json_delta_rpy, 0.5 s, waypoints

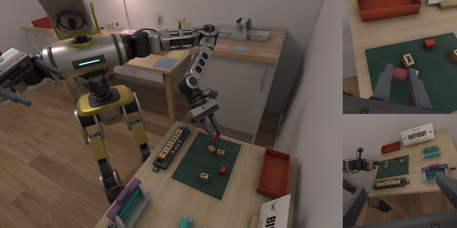R 330 -122 362, 53 71 -46, 74 -66 -15, 110. L 457 352 73, 69 17 -71, 20 -98 -4, 23. Base. Camera 885 39 605, -73 25 -64, 39 92 -8

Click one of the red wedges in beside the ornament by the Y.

{"right": {"position": {"x": 0.4, "y": -1.0, "z": 0.2}}, "left": {"position": {"x": -85.4, "y": -50.6, "z": -1.1}, "rotation": {"roll": 3.0, "pitch": 1.0, "yaw": -40.6}, "grip": 0.00}, "base": {"forward": 0.1, "left": -0.1, "turn_left": 0.0}}
